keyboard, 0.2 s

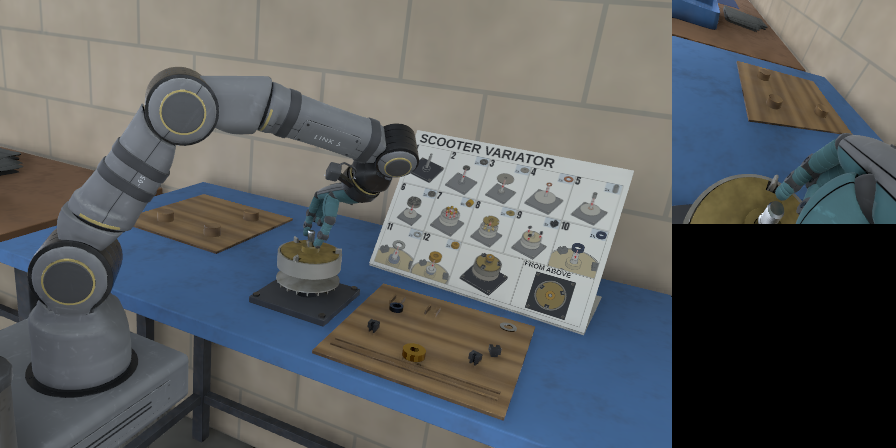R -8 337 912, -32 94 -12, -39 -1 92, 26, tips 13 12 104, 13 64 106, 5 36 62. Base. Camera 456, 3 32 95, 100 -9 0

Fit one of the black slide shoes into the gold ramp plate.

> a9 r16 w8 x2
